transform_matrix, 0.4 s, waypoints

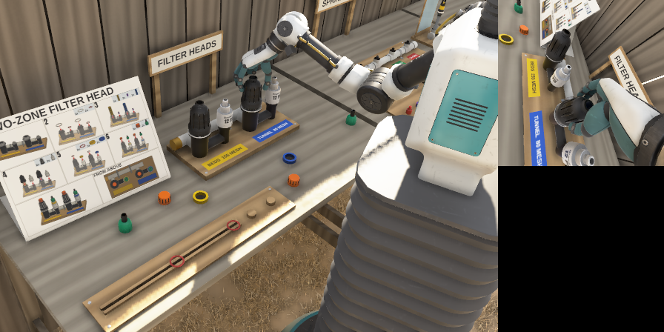R 568 -303 175, 0 -2 -100, 86 52 -1, 57, tips 15 11 125, 24 83 126, 6 83 125, -10 40 66, -22 40 59. Base. Camera 28 920 987, 30 -70 -65, -89 -45 6
matrix: -0.518 0.855 0.000 0.568 0.855 0.518 -0.016 -0.303 -0.014 -0.008 -1.000 0.175; gripper: 0.057; thumb: 0.015 0.011 0.125; index: 0.024 0.083 0.126; middle: 0.006 0.083 0.125; ring: -0.010 0.040 0.066; little: -0.022 0.040 0.059
base: 0.000 0.000 0.000

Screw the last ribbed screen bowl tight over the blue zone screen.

matrix: -0.952 0.306 0.002 0.569 0.306 0.952 -0.002 -0.304 -0.003 -0.002 -1.000 0.176; middle: 0.007 0.082 0.125; little: -0.021 0.039 0.060
